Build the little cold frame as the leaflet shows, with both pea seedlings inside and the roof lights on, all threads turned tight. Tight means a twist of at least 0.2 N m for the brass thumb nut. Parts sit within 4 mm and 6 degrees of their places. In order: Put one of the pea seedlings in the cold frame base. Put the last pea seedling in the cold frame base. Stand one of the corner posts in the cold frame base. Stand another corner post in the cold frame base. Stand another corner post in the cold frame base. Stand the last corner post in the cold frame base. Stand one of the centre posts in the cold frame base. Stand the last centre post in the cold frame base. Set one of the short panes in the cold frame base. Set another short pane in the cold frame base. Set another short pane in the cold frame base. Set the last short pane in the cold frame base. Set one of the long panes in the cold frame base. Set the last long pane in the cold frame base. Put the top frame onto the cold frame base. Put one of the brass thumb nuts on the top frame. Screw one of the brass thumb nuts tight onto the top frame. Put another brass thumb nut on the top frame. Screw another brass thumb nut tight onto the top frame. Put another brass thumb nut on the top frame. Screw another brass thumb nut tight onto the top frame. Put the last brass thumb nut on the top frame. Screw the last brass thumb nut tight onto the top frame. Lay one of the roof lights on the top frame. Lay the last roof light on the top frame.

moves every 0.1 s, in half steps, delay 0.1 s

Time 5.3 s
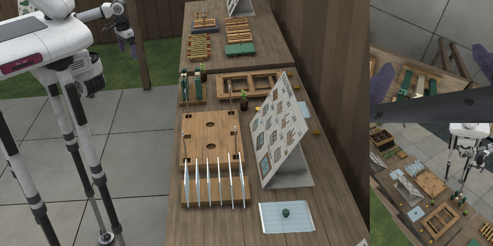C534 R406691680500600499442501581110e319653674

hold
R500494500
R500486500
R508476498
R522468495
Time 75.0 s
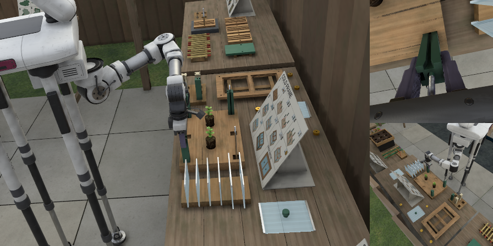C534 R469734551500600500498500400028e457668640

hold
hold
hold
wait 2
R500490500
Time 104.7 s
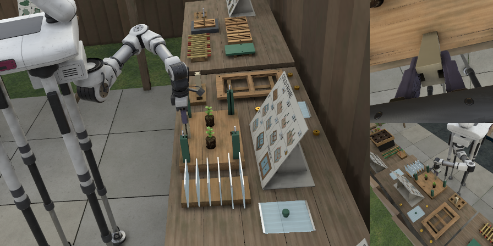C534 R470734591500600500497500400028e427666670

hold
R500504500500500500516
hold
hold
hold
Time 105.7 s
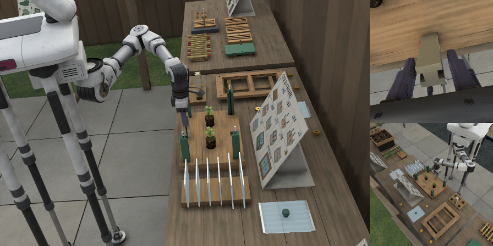C534 R470735591500600500497500400044e427666670

R500476502
R500454506
R501436513
R504424534
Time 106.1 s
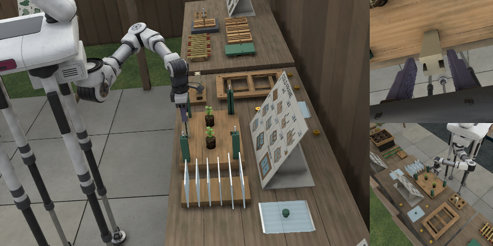C534 R470723593500600500497500400044e425662670

R508424558
R512444582
R514468599e436514531
R516490607
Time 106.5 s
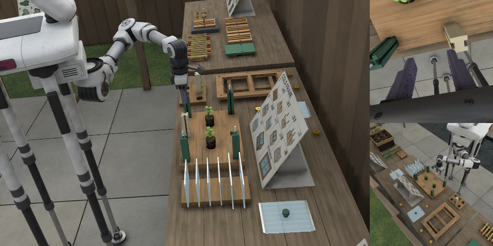C534 R472713609500600500497500400044e412660676

R517500612
R517504612
R515504611
R515506611
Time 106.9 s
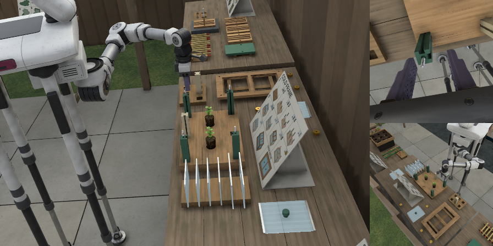C534 R476714633500600499497499400044e400665681

R517504612
R517504612502498499500
R515504609
R515504609
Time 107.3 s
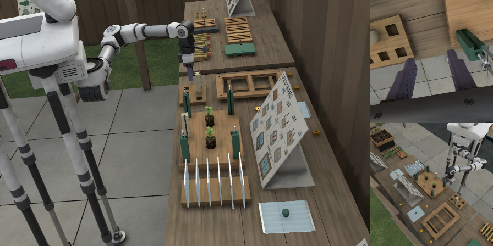C534 R479715656500600500498500400044e394668682

R517504612
R517504612
R516506607
R515518595
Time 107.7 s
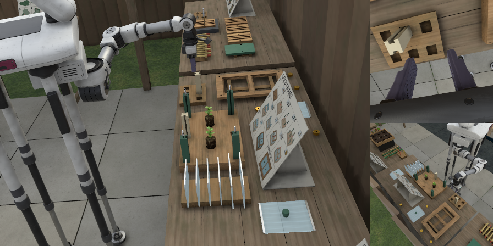C534 R482716680500600499498499400044e393670683

R513532580
R509542552
R506544526
R504532507
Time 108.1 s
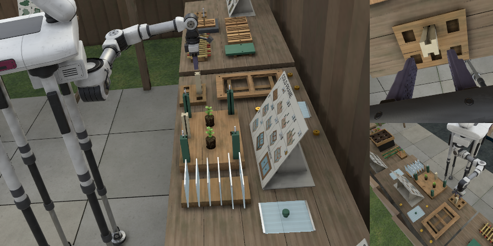C534 R484725692500600500498500400044e395674683

R502516500
R500506498
hold
hold
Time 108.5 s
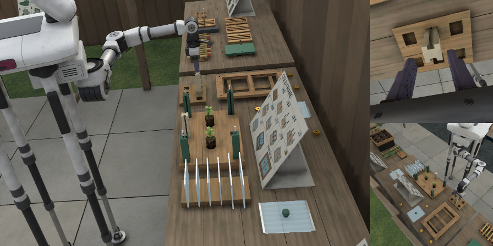C534 R484726692500600500498500400044e395675683

hold
R500506500
R500514500500500502500
R500528500
R500538500
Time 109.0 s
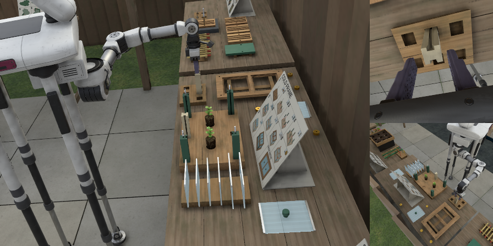C534 R484730692499600500498500400044e395677683

R500542498
R500540498
R500532500e498522501
R498526501e498520501
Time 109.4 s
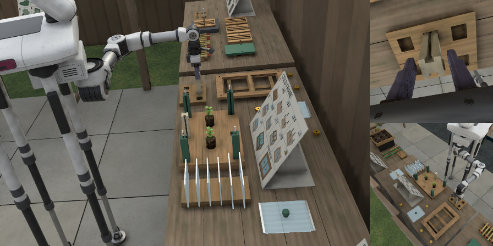C534 R484739692499600500498500400044e395681684

R500516500
R500508500
hold
hold
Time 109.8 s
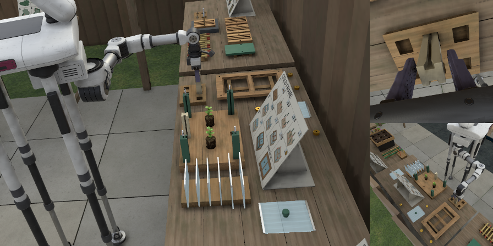C534 R484740692499600500498500400044e395683684

hold
R500500500500500500460
R500500500500500500460
R500500500500500502460
hold
R500500500500500500469
hold
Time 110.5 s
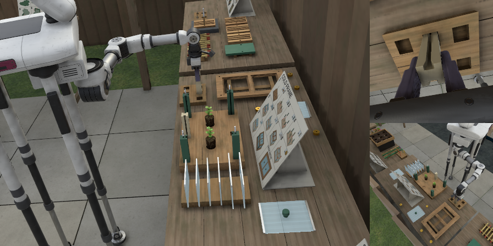C534 R484740692499600500498500400028e395682684

hold
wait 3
R500492500
R500480500
R500458498
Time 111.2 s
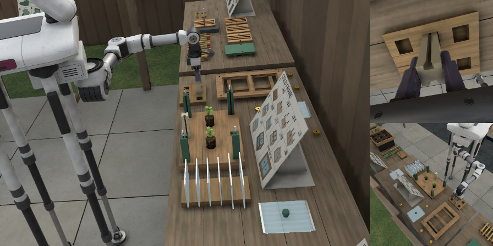C534 R484738692499600500498500400028e395682684

R501440494500496500500
R508430477500490500500
R515432458500482500500
R525450434498472500500
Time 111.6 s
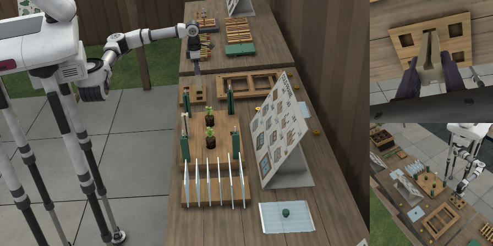C534 R485726689499600500503500400028e397674683

R530472417498464500500
R533484405500460500500
R534486399500456500500
R536488398498456500500
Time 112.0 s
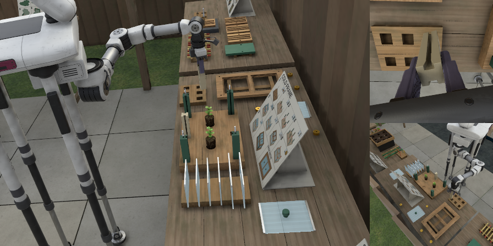C534 R493720668499600500534500406028e404670681

R536488400498456500500
R536488400498454500500e552490480
R536488400499454498500
R536488398500456500500
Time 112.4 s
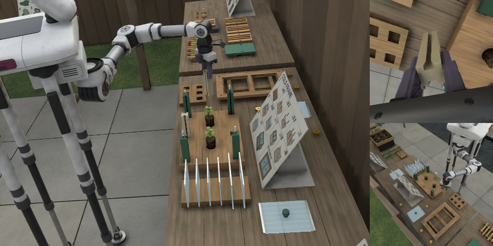C534 R499717649500600499560500420028e415667676

R536488400500456500500
R536488400500456500500
R534488399498454500500
R536488400498454500500
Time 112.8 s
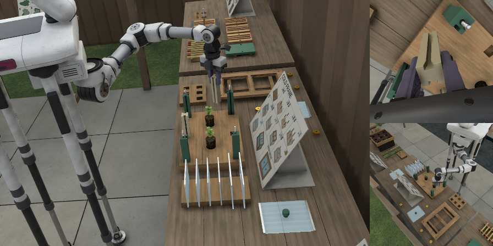C534 R507715627500600500582500443028e429662667

R536488400500456500500
R536488400500456500500
R535488404500456498500e558488443
R531494413500460498500
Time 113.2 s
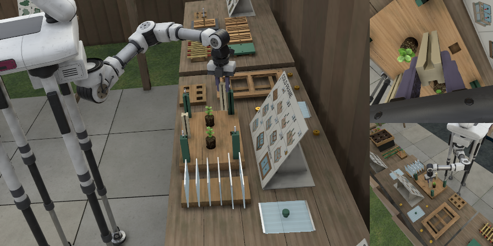C534 R516712603500600501597500478028e442658655

R526506422498466500500
R521530443498476500500
R513552466500486500500
R506558485500494500500
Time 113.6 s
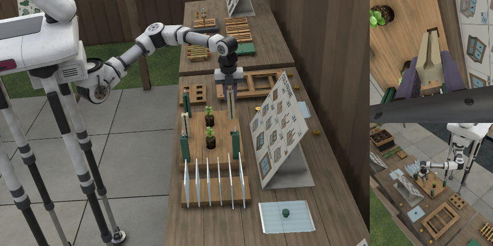C534 R520718591500600501600500496028e450660647

R501548496
R500530500
R500514502
R500506500
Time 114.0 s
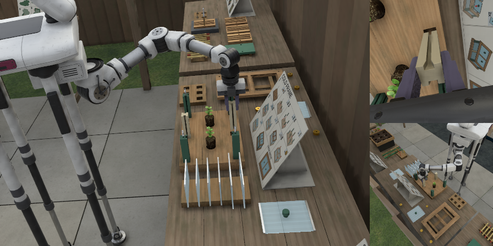C534 R520725590500600501600500497028e451663648

hold
hold
R500498500
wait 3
R500506500500498500500
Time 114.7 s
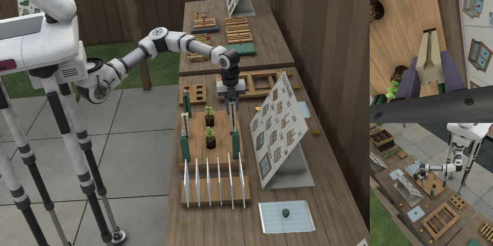C534 R520725590500600501600500497028e451663648

R500512500500498502500
R498518500498498501500
R498520500
R500518502
